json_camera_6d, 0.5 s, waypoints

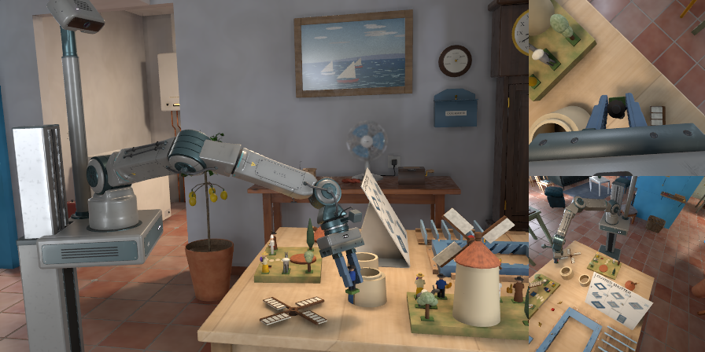R 217 255 1238, 29 94 -19, -79 13 -59, 26. Base. Camera 1347, -4 -99 -15
{"arm": {"position": [0.217, 0.255, 1.238], "rotation": [0.532, -0.322, -0.783, -0.795, 0.128, -0.593], "gripper": 0.026}, "base": [0.000, 0.000, 0.000]}

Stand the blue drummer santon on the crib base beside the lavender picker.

{"arm": {"position": [0.173, 0.212, 1.307], "rotation": [0.648, -0.338, -0.683, -0.683, 0.138, -0.717], "gripper": 0.001}, "base": [0.000, 0.000, 0.000]}
